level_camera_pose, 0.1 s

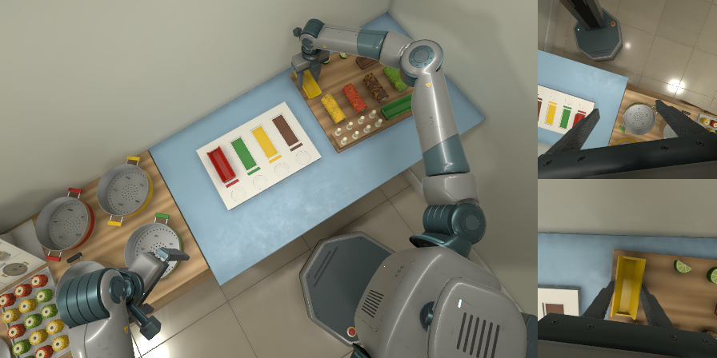R 87 1047 683, 0 100 0, 91 0 42, 57. L -289 700 -59, 0 100 0, -55 0 -84, 128. Base. Camera 1086, -7 96 26, 100 7 0
R522762421500600500591500542057 L428675235500600500445500416128 B500500500

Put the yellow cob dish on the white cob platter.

R521752420500600500591500542046
